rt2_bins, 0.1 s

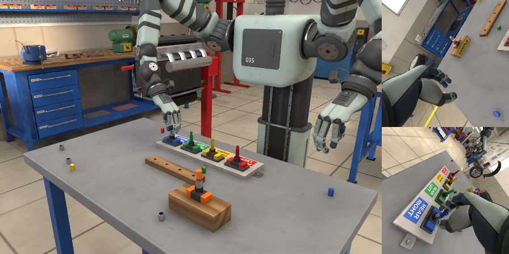R 408 -146 63, 0 0 -100, 16 99 0, 19, tips 12 23 105, 20 55 105, 5 55 105, -8 34 55. L 432 348 153, -1 0 -100, -97 26 1, 22, tips 12 -22 105, 20 -56 105, 5 -56 105, -9 -34 55. Base. Camera 1074 538 411, -70 -63 -34, -67 74 0

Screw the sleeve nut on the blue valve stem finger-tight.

0 128 128 128 128 128 126 220 128 130 128 128 126 128 128 126 128 128 128 128 128 128 128 128 128 128 187 128 128 128 128 128 128 128 128 128 128 128 128 128 128 128
